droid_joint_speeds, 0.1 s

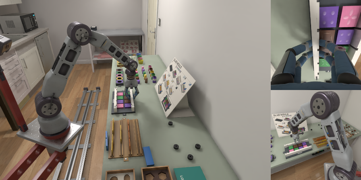R joints 38 28 106 -1 45 -153, 736 -329 44, 0 -1 -100, -44 90 -1, 12, tips 18 -14 146, 18 14 146, -18 14 146, -18 -14 146. Torso joints 296. Base. Camera -228 -739 708, 80 32 -50, 36 -93 -1

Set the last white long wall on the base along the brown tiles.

[0.00, 0.00, 0.00, 0.00, 0.00, 0.00, 1.00, 0.002, -0.055, 0.030, 0.000, 0.075, 0.050, 0.000, 0.075, 0.055, 0.000, -0.075, 0.055, 0.000, 0.000, 0.000, 0.00]
